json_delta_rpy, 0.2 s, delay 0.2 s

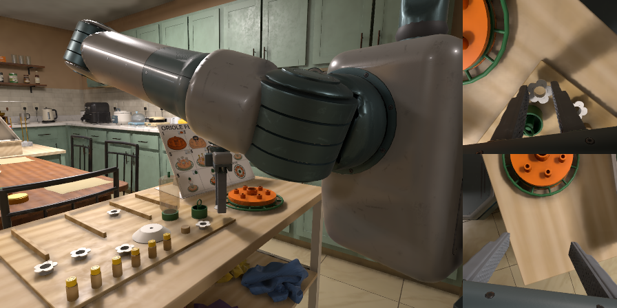R 585 -336 1008, 3 23 -97, 99 -11 0, 97. L 515 64 866, 0 0 -100, -91 42 0, 36. Base. Camera -149 480 1154, 81 -56 -17, -56 -83 0

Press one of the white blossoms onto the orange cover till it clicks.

{"right": {"position": {"x": 0.1, "y": -0.3, "z": -0.3}}, "left": {"position": {"x": 16.0, "y": -40.1, "z": 7.7}, "rotation": {"roll": -0.4, "pitch": 0.0, "yaw": 3.3}, "grip": 0.20}}
